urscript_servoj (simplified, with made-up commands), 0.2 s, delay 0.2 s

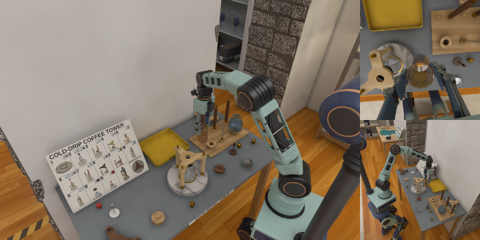R joints -13 28 -45 96 21 65 -29, 490 -176 1013, 0 0 -100, -15 -99 0, 57. Torso joints 330. Base. Camera 62 721 1846, 42 -66 -62, -85 -53 -1
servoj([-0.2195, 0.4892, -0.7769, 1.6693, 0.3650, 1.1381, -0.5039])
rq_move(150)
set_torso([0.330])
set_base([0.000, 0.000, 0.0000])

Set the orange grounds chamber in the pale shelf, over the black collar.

servoj([-0.4105, 0.3710, -0.7672, 1.6748, 0.2704, 1.2120, -0.3194])
rq_move(167)
